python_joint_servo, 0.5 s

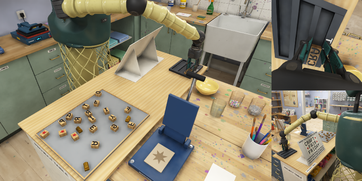R joints 101 -8 47 61 126 59 -31, 847 202 40, 0 0 -100, 100 -8 0, 38. Torso joints 755. Base. Camera 1212 -1014 770, -46 64 -62, 81 58 0
arm.servo_j([1.757, -0.141, 0.814, 1.059, 2.192, 1.035, -0.545])
arm.gripper.move(0.038)
torso.move(0.755)
base.move(0.000, 0.000, 0.000)

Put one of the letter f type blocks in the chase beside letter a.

arm.servo_j([1.843, -0.096, 0.813, 1.157, 2.218, 1.030, -0.504])
arm.gripper.move(0.046)
torso.move(0.756)
